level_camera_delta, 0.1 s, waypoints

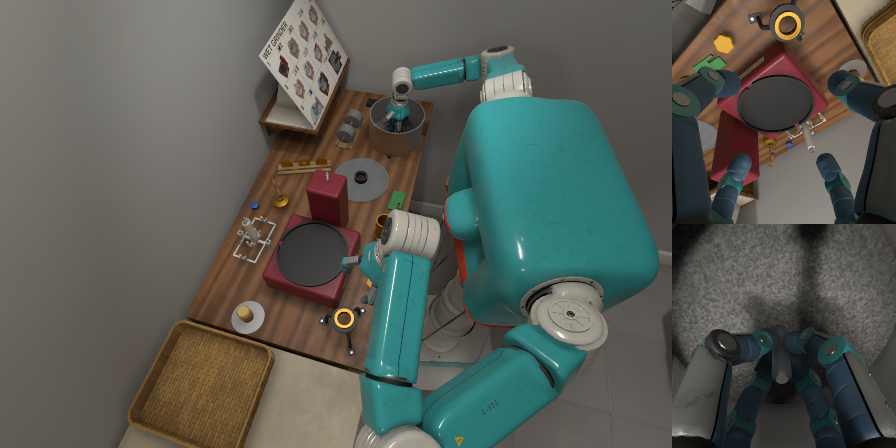R 175 1000 1036, -2 100 4, -14 -4 99, 10, tips 0 -14 124, 10 0 124, 0 10 124, -13 0 124. L 31 666 283, -24 96 12, -23 7 -97, 79, tips 0 47 123, 46 0 123, 0 -46 123, -46 0 123. Base. Camera 1885, -5 85 52, 100 5 0

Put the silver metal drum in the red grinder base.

R501500499500499500490t500515491i478500485m500480486r524500485 L500500500501499500499t500499500i500500500m500500500r500500500 B500500500
